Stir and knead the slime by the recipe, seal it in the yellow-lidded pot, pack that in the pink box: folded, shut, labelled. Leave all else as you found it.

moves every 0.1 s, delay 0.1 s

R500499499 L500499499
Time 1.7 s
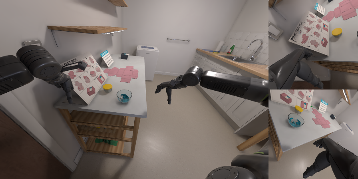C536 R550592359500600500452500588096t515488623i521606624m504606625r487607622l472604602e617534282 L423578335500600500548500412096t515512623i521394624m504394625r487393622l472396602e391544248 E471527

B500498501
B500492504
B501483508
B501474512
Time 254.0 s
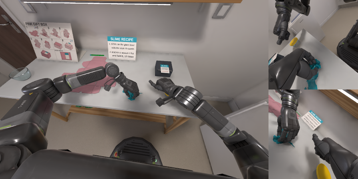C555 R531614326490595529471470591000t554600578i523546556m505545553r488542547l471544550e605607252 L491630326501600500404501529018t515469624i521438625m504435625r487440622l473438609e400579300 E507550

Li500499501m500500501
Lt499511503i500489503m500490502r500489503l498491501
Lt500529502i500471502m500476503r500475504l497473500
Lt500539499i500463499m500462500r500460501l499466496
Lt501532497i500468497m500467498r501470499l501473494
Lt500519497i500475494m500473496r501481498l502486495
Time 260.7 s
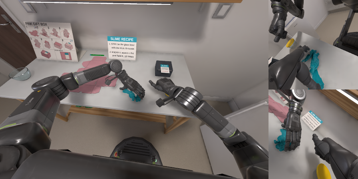C555 R531613326490595530471469590000t554600578i523546556m505545553r488542547l471544550e605607251 L490634331500600500411500545096t515536606i521370607m504370608r487369605l470376585e406580303 E507550

hold
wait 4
R499499499
hold
hold
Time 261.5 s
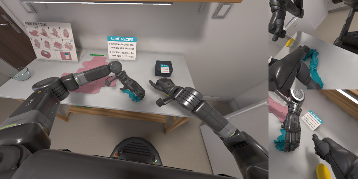C555 R531613326490595530471469590000t554600578i523546556m505545553r488542547l471544550e605607251 L490634331500600500411500545096t515536606i521370607m504370608r487369605l470376585e407581303 E507550

hold
Lt500495506i500506505m500506505r500506505l502506506
Lt500489510i500512510m500512510r500512510l502510511
Lt500489509i500513510m500512510r500513510l502512511
Lt500490506i500513509m500513509r500513509l500512510
Lt500493504i500514509m500516509r500513508l500511508
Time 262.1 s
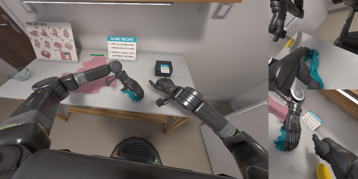C555 R531613326490595530471469590000t554600578i523546556m505545553r488542547l471544550e605607252 L491633331501600500411501545096t515527614i521380616m504375616r487381614l472387596e406580303 E507550

Li500514508m500517509r500512506l500510507
L497503500t500495503i500516507m500518507r500512504l501510506
L496504500t500494503i500519505m500519505r500512501l500508504
Lt500492504i500516503m500519503r500512500l500509504
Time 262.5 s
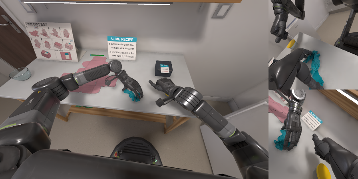C555 R531613326490595530471469590000t554600578i523546556m505545553r488542547l471544550e604608252 L491632331503600499411503545096t515521618i521391623m504384622r487396621l472400605e406580303 E507550

L496504501t500491505i500511502r500512500l500508503
L496504501t500490504i500509501r500513500l500508503
L496504500t500488504i500512501m500508502r500513500l500510502
L497503500t500487503i500515501m500507502r500512500l500514501
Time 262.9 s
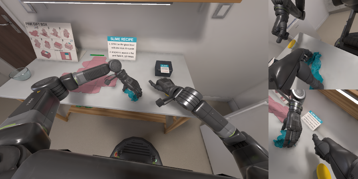C555 R531613326490595530471469590000t554600578i523546556m505545553r488542547l471544550e605607252 L491631331502600499411502545096t515514622i521402625m504395624r488412621l472410609e406580303 E507550

Lt500487502i500514501m500512502r500512500
L498503500t500485501i500514500m500514501r500512500l500509499
L498503500t500487500i500512500m500513500r500505500l500503500
L498503500t500487500i500512500m500512500r500505500l500504500
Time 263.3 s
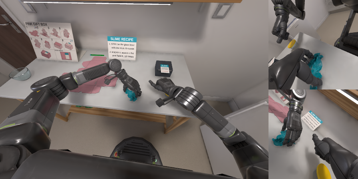C555 R531613326490595530471469590000t554600578i523546556m505545553r488542547l471544550e605607252 L491631331501600500411501545076t514501624i521415625m504405625r488427621l472425609e406579304 E507550

L498502499t501487500i500512500m500512500
Lt501487500i500512500m500512500
L498502500t500487500i501510500m500512500
L499501500t500488500i500506500m500512500
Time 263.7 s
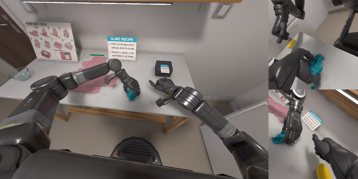C555 R531613326490595530471469590000t554600578i523546556m505545553r488542547l471544550e605607252 L490630331501600500411501545050t515488624i521425626m504420625r488430621l472428609e406579303 E507550

Lt500496500m500501500
Lt501485498i500511498m500503499r500503500l500503500
Lt502475494i500517496m500505498r500504500l500504500
Lt502472492i500518495m500508498l500504500
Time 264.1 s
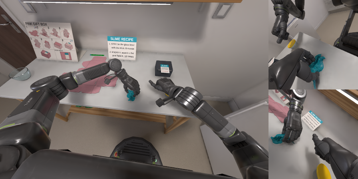C555 R531613326490595530471469590000t554600578i523546556m505545553r488542547l471544550e605607252 L490630331500600500411501545033t515477624i521432625m504427625r488431621l472429609e406579303 E507550

Lt502479493i499514496m500508499r500504500l500505500
Lt501491498i499508499r500505500l500505500
L500500499t500501501i500505500m500502501r500505500l500505500
Lt500504502i500504500m500501501r500505500l500505500
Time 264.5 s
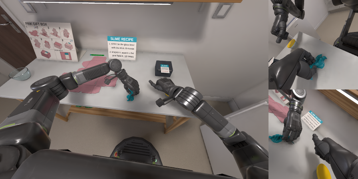C555 R531613326490595530471469590000t554600578i523546556m505545553r488542547l471544550e605607251 L490631331500600500411500545007t516460620i520441624m504435623r488436621l472435609e406579303 E507550

Lt500505502i500503500m500501501r500505500l500505500
Lt500505502i500502500
Lt500504502r500503500
Lt500503501i500501500r500502500l500501500
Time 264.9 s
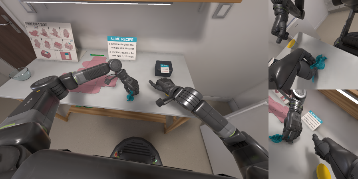C555 R531613326490595530471469590000t554600578i523546556m505545553r488542547l471544550e605607252 L490631331500600500411500545012t515466622i521442624m504436625r487442622l472440609e406579303 E507550

Lt500503501r500502500l500501500
hold
Lt500502501i500500501l500501500
Lt500502501
L498501500
L498501500r500501500l500501500
Lm500501501
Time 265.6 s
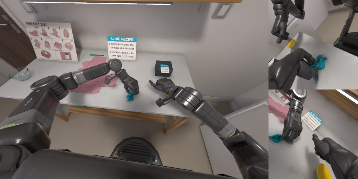C555 R531613326490595530471469590000t554600578i523546556m505545553r488542547l471544550e605607252 L490630331500600500411500545016t515470624i521442626m504436625r487444622l473442609e406579303 E507550

L499501499i500501500r500502500l500501500
hold
L499500499m500501500l500501500
Lt500499500i500501500m500501500r500501500
L499501500l500501500
Lm500501500
Li500502500m500501500r500501500l500501500
hold
Li500502499m500501500
L499501499t500498500i500502499m500501500r500501500l500501500
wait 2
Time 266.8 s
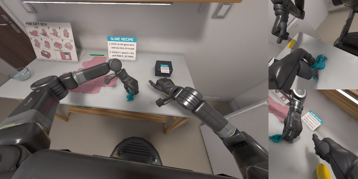C555 R531613326490595530471469590000t554600578i523546556m505545553r488542547l471544550e605607251 L490630331500600500411500545013t515469624i521443626m504438626r487447622l473445609e406579303 E507550

Lm500501500
L499500499i500502500
Lr500501500
Ll500501500
Lm500501500
Lt501498500i500503500
Lr500501500
Lt500502501i500498501m500497501r500496501l498496501
Lt500519503i500478503m500482503r499479504l496479502
Lt500534500i500459500m500468502r499456502l496463499
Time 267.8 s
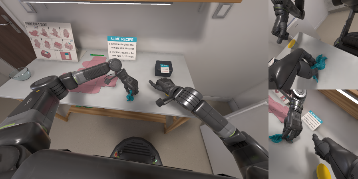C555 R531613326490595530471469590000t554600578i523546556m505545553r488542547l471544550e605607252 L490630331500600500411500545014t515470625i521444627m504438626r487446623l472444610e406579303 E507550

Lt501538497i501454497m500463500r500454499l500458493
Lt500528496i500462493m500469498r501468496l502474493
L500502499i500481495m500476497r501484496l502487495
Li499492498m501479495l502493496
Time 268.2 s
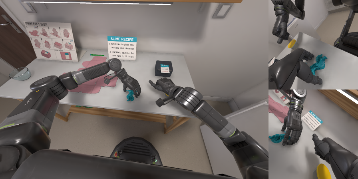C555 R531613326490595530471469590000t554600578i523546556m505545553r488542547l471544550e605607251 L490630331501600500411501545096t515510624i522397625m504400627r487398623l470401605e406579303 E507550

Lm501485495
L499488499m500497499
L496468499m500507502
R488502500 L492461499500494500500m499510503
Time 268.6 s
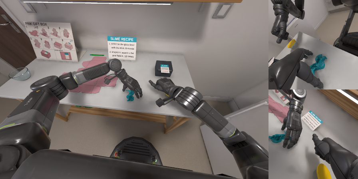C555 R531613326490595530471469590000t554600578i523546556m505545553r488542547l471544550e605607251 L490628331500600500411500545096t515512623i521394624m504385623r487394622l473398604e405577303 E507550

R466509502 L488472498500483500500
R448515504499500500500 L482487498500475501500
R441517504 L478493498500471500500m500501500e466490480
R443516504 L476494498500471500500
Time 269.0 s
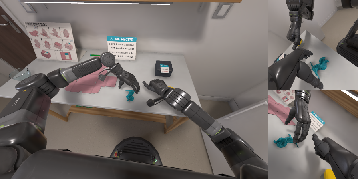C555 R519617327490595529471469591000t554600578i523546556m505545553r488542547l471544550e594613257 L485618331499600500403499526096t515513623i521394624m504393625r487393622l473398603e397574300 E507550

R444516504 L476495498500470500500
R444519502t510496502e453509512 L480493498501471499500
R444523501t519493505 L483491497501471499500m500491497
R454529499499497497500t528490507 L486488498501472499500m500485496
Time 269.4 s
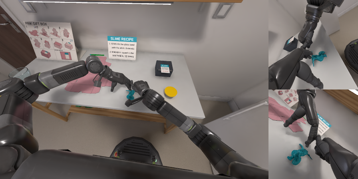C555 R495624330488595530474468591000t533607571i523547557m505545553r488542547l471544550e571620263 L472618330498600499403498477096t515513623i521394624m504408628r487393622l473398603e381569287 E507550

R470539495t532488509 L488485499502472498500m501478495
R485542493t534487510i499501499 L490482500504473498500m501474493
R491529494 L488486499503473500500i501492498m502477493
R495517497 L484493498501472500500i503485496m502488496
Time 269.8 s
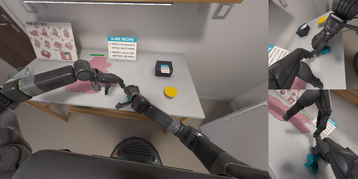C555 R485637330487595528473469591000t553601578i522547557m505545553r488542547l471544550e566623260 L464615330500600500421500439096t515513623i520401626m504391624r487393622l472398603e375566279 E507550

R501514500t502499500 L478496499500471500500i501497499m500504502
R501512499t496502500 L481496499500477500500m499509503
Ri501501499 L491498499500489501500m499508503
Rt495502500
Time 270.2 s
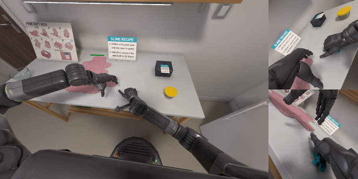C554 R484641330490595530470469590000t561598579i522547556m505544553r488542547l471544550e566623260 L456613330500600500447500415096t515513623i521393624m504391624r487393622l472397603e372565275 E507550

hold
R504494500e503497505 L501499501500500500500
R505474500t498501499e502493512
R512458499t498501499e505491514 L501499500
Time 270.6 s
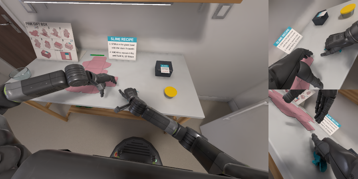C555 R485639330491595529470470590000t558599579i523546556m505545553r488542547l471544550e566622262 L456613329500600500447500415096t515513623i521394624m504393625r487393622l472397603e372565275 E507550

R523456495t498501499e514491510
R536465492t498500500e526492503
R544471490e534491497
R548473490t499500500e538490494 L501499499
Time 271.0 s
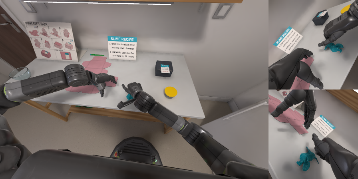C555 R496622328490595529470469590000t555600578i523546556m505545553r488542547l471544550e576618263 L457613329500600500447500415096t515513623i521394624m504393625r487393622l472397603e372565275 E507550

R549474490e539488492
R539480492e531490493
R520490495e516494497
hold
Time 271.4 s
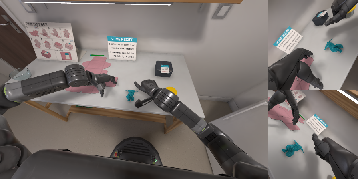C555 R512614324490595529470469590000t554600578i523546556m505545553r488542547l471544550e588615261 L456614329500600500447500415096t515513623i521394624m504393625r487393622l472397603e372565275 E507550

hold
R500499500
hold
hold
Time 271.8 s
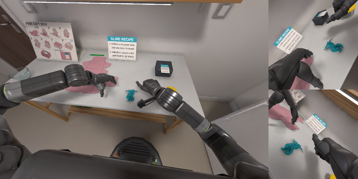C555 R513613324490595529470470591000t554600578i523546556m505545553r488542547l471544550e588615261 L456613329500600500447500415096t515513623i521394624m504393625r487393622l472397603e372565275 E507550

R502499500 L502499499
hold
hold
hold
R519500497 L522502500500493500500t500505498i500496498m500495498r500495497l500494496
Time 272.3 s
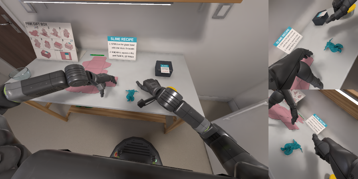C555 R513613324490595529470470591000t554600578i523546556m505545553r488542547l471544550e588614261 L456613329500600500447500415096t515513623i521394624m504393625r487393622l472397603e372565275 E507550

R538500495 L544504500500485500500e535520543
R548500495 L557505500500482501500i500496498m500496498
R544500495501500500500 L556504501501482501500l499498498
R527500496 L553506501500482500500l499498498
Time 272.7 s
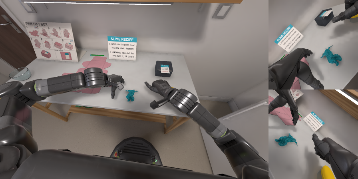C555 R529614323491595529470469590000t554600578i523546556m505545553r488542547l471544550e603610251 L476616330500600500468500405096t515518621i521389622m504388623r487389619l473394601e390575294 E507550

L549507500500482500500
L536512500501487500500l500498499e548515522
R499499500 L522519499501492500500
L508524500l499498498
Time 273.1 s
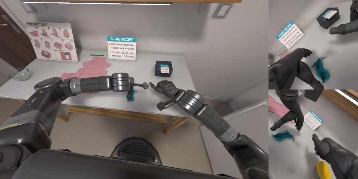C555 R532614322491595529470469590000t554600578i523546556m505545553r488542547l471544550e605609249 L492621330500600500487500401096t515518621i521389622m504388623r487388619l473394601e409582304 E507550

L502526499l499497498
L499517499l499497498
hold
L500500499
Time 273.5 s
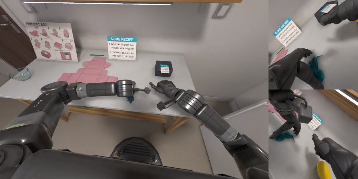C555 R532614322491595529470469590000t554600578i523546556m505545553r488542547l471544550e605609249 L492629330500600500488500401096t515518621i521389622m504388623r487388619l472391599e410586302 E507550

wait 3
R499499499 L499499500
R499500499 L498499500
hold
R499499499
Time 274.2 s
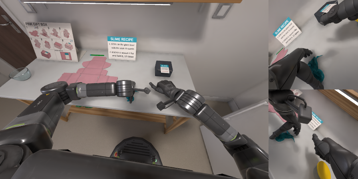C555 R532614322491595529470469590000t554600578i523546556m505545553r488542547l471544550e605609249 L492629330500600500488500401096t515518621i521389622m504388623r487388619l472390599e410586302 E507550

hold
hold
L500504499t500491503i500507503m500506502r500504503l500508505
L500508498t500486504i500512504m500512503r500510503l501513507
Lt500486503i500512503m500512502r500511503l501512507
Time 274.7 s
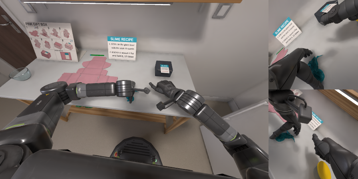C555 R531614322491595529470469590000t554600578i523546556m505545553r488542547l471544550e605609249 L492630330500600500488500401096t515514622i521392623m504391624r487390620l472394601e410587302 E507550

L500501499i500508501m500510501r500511501l500506503
Lt500498500i500509500m500512500r500512500l500501501
L500499499t500501500i500512500m500513500r500511500l500504502
L500498498t500513497i500513500m500512500r500511500l500507503
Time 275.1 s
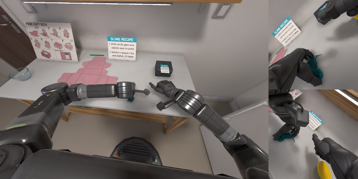C555 R531614322491595530470469590000t554600578i523546556m505545553r488542547l471544550e605609249 L492631330500600500488500401085t515503624i521404625m504402625r487403622l473404607e410587302 E507550

Li500513500m500512500r500512500l500511503
L499498498i500513500m500512500r500512500l500511502
Li500512500m500512500r500512500l500512500
Li500511500m500512500r500512500l500510499
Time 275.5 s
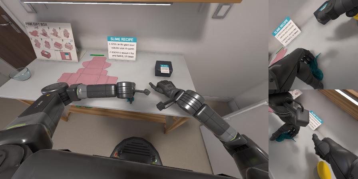C555 R531614322491595529470469590000t554600578i523546556m505545553r488542547l471544550e605609249 L492630329500600500488500401079t515515622i521422625m504420625r487420622l473416610e410587301 E507550

L500499498i500505500m500505500r500505500l500510499
Li500504500m500505500r500505500l500504500
L500499498t501492503m500501500r500505500l500506500
Lt501481505i500508498m500504499
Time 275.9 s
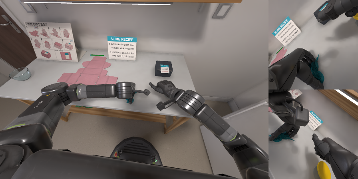C555 R531614322491595529470469590000t554600578i523546556m505545553r488542547l471544550e605609249 L492630329500600500488500401072t515516621i521430625m504428625r487429622l473427609e410587301 E507550

L500499498t500495502i500501500m500502500r500500499l500501500
L499499498t500495500r500498500
L499499498t500494500
L499499498t500489500
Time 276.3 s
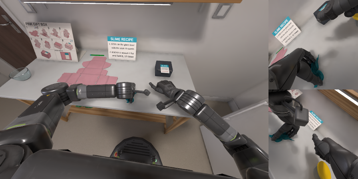C555 R531614322491595529470469590000t554600578i523546556m505545553r488542547l471544550e605609249 L492630329500600500488500401060t515506625i521431625m504430625r487431621l473429609e410587301 E507550

Lt500488500
Lt500490500
L500499498t500489500
Lt500487500
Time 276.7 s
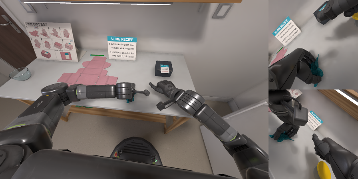C555 R531614322491595529470469590000t554600578i523546556m505545553r488542547l471544550e605609249 L492630328500600500488500401048t515493625i521431625m504430625r487430622l473428609e410587301 E507550

Lt500487500
L499500499t500495500i500503500m500502500r500502500l500501500
L499500498t500485498i499510498m500506499r500507500l500507500
Lt501476494i499516496m500510498r500509500l500509500
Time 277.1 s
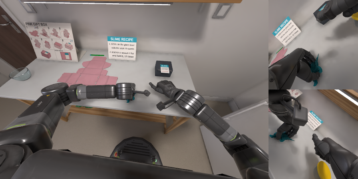C555 R531614322491595529470469590000t554600578i523546556m505545553r488542547l471544550e605609249 L492630328500600500488500401037t516483625i521432626m504430625r487431622l473429609e409588301 E507550

Lt502474493i499516495m500510497r500508500l500509500
Lt501486496i500510498m500508498r500507500l500507500
Lt500498500i500504500m500504500r500506500l500505500
Lt499503502i500501501r500505500l500504500
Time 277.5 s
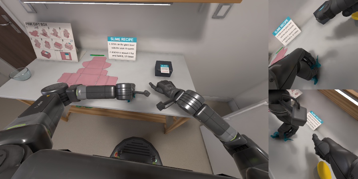C555 R531614322491595529470469590000t554600578i523546556m505545553r488542547l471544550e605609249 L492630327500600500488500401007t517464621i520445623m504439624r487441622l473440609e409588301 E507550

Lt499504502m500503501r500504500l500504500
Lt499503501i500501501r500504499l500504500
Lt499502501m500503500r500504499l500504500
Lm500503500l500503500
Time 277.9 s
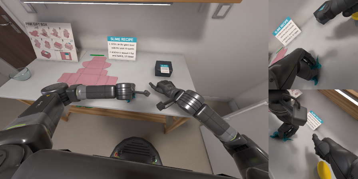C555 R531614322491595529470469590000t554600578i523546556m505545553r488542547l471544550e605609249 L492630328500600500488500401012t516470623i520444625m504441625r487446622l473444609e409588301 E507550

Li500502500r500503500l500502500
Lt499505501i501494502m500496501r500494503l498494502
Lt499522502i501473504m500475503r499473505l495476502
Lt500533501i500462502m500462502r498457503l498455495
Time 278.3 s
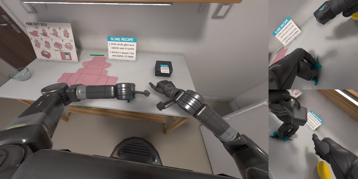C555 R531614322491595529470469590000t554600578i523546556m505545553r488542547l471544550e605609249 L492630327500600500488500401025t515477625i521438627m503436627r487441624l470439611e409588301 E507550

Lt500534498i501458498m500460499r500457499l500463494
Lt500523497i500467494m501467497r502473497l502478494
Li500484496m501476495r502487497l503488495
L500499500i499495498m501487496r501492497
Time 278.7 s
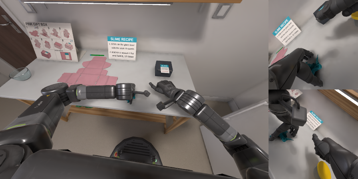C555 R531614322491595529470469590000t554600578i523546556m505545553r488542547l471544550e605609249 L492630327500600500488500401096t515511623i522394624m504391625r487398624l471401605e409588301 E507550

Li500501500m500500499r500495498
Li500501500m500506501l500498499
hold
L497484500e497490504
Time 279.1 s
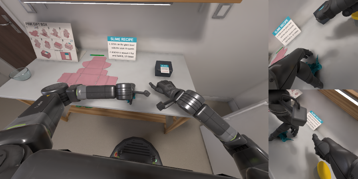C555 R531614322491595529470469590000t554600578i523546556m505545553r488542547l471544550e605609249 L492630327500600500488500401096t515512623i521394624m504392625r487393622l472395602e410588301 E507550

R499500500 L493464500500502500500e493480507
R483504502 L485461499500512500500
R461511504 L476475498500524500500
R445515506 L468488499500531500500
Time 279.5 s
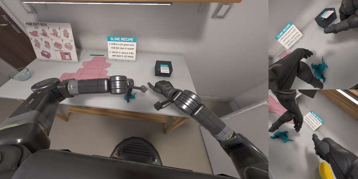C555 R524616323490595529470469590000t554600578i523546556m505545553r488542547l471544550e597613252 L486618327499600500471500404096t515513623i521394624m504393625r487393622l472395602e400579300 E507550

R441516507500501500500e449520522 L464494499499533500500
R442516507e450515519 L464495498499533499500
R444516507 L465494498500533499500
R446517507 L465494499500533499500
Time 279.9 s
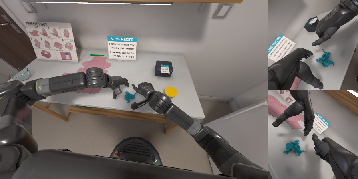C555 R501623326491595529471470591000t554600578i523546556m505545553r488542547l471544550e577620260 L472616327499600500431499428096t515513623i521394624m504393625r487393622l472395602e380569286 E507550

R449518506 L465494499500533500500
R462524504t503499500 L466494499500533499500
R480531501t509497502e489506494 L469493499500533499500
R495532500t511495503 L481494497500526499500i501494498m503501500
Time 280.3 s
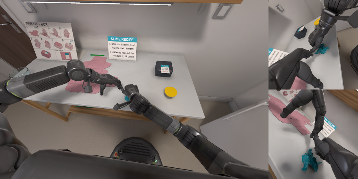C555 R485632328490595530471468590000t554601576i523546556m505545553r488542547l471544550e565623261 L457614327499600500406499466096t515513623i521397625m500394625r487393622l472395602e372563275 E507550

R502524501t510495503 L494495497i501495499
R502515500499500500500t502499501 Li500499500m501500500
R502513499t497501500
R501511499
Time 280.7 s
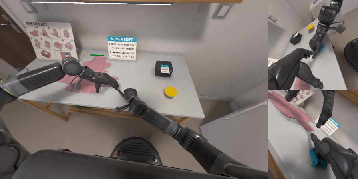C555 R484640329490595530471469590000t562597579i523546556m505545553r488542547l471544550e565624259 L455613326500600501403500477096t515512623i521393624m504394625r487393622l472395602e371563275 E507550

hold
Rt497501499
R502505499
R503490499t498501499
R505469498t498500500
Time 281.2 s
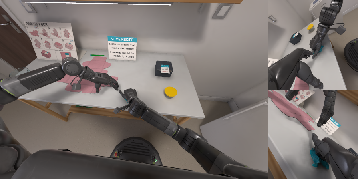C555 R484640329490595530471469590000t556600578i523546556m505544553r488542547l471544550e565624259 L455613326500600500403500477096t515512623i521394624m504394625r487393622l472395602e371563275 E507550

R514456497e506491513
R526459494t499500500e517491510
R538467492e528492503
R545471490e534492497
